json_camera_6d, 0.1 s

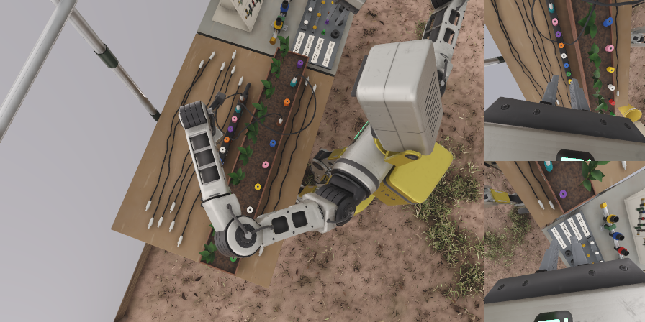R 320 -495 965, -14 25 96, -81 -59 4, 24. L -93 -79 851, 8 12 99, 68 72 -14, 24. Base. Camera 1135, 0 -20 -98
{"right": {"position": [0.320, -0.495, 0.965], "rotation": [-0.570, 0.770, -0.287, -0.810, -0.586, 0.037], "gripper": 0.024}, "left": {"position": [-0.093, -0.079, 0.851], "rotation": [0.732, -0.680, 0.023, 0.676, 0.723, -0.140], "gripper": 0.024}, "base": [0.000, 0.000, 0.000]}

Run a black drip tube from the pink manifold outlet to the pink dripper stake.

{"right": {"position": [0.320, -0.495, 0.965], "rotation": [-0.569, 0.770, -0.288, -0.810, -0.585, 0.037], "gripper": 0.024}, "left": {"position": [-0.098, -0.060, 0.846], "rotation": [0.741, -0.667, 0.076, 0.670, 0.727, -0.149], "gripper": 0.024}, "base": [0.000, 0.000, 0.000]}
